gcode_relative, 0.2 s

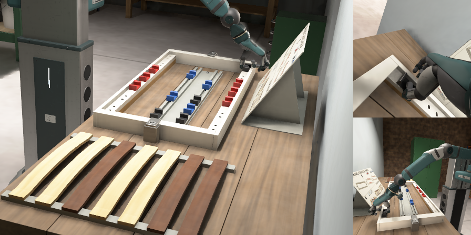R 140 -741 32, 0 0 -100, 9 -100 0, 21, tips 17 22 105, 17 72 108, 7 44 74. Base. Camera -1794 -955 649, 89 23 -40, 29 -96 7

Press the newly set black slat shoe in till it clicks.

G91 G1 X0.2 Y-0.1 Z3.9 A0.0 B0.0 C0.0 S21.6
